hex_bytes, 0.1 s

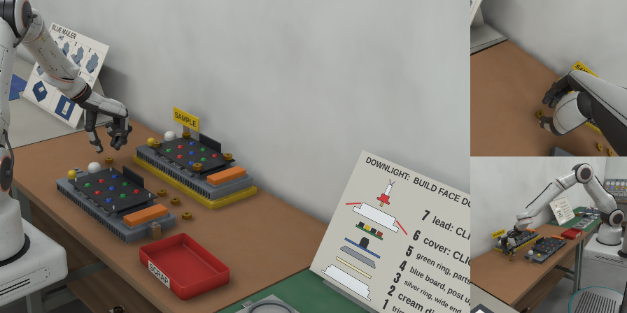R -373 848 1951, 1 100 1, 79 -1 61, 31, tips 21 40 177, 34 93 178, 9 93 178, -14 58 93, -30 55 85. Base. Camera 909, 1 41 91, 100 -1 0

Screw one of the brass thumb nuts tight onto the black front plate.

802800826800800800C53800800800800800800800800800800800800800800800800800800
